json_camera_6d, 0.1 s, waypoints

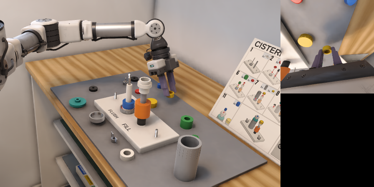R 104 -8 1171, 25 95 18, 68 -31 66, 28. Base. Camera 595, 7 -88 -47
{"arm": {"position": [0.104, -0.008, 1.171], "rotation": [-0.687, 0.040, 0.726, 0.683, -0.307, 0.663], "gripper": 0.028}, "base": [0.000, 0.000, 0.000]}

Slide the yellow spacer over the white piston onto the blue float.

{"arm": {"position": [0.081, -0.036, 1.137], "rotation": [-0.685, 0.044, 0.728, 0.684, -0.307, 0.662], "gripper": 0.023}, "base": [0.000, 0.000, 0.000]}
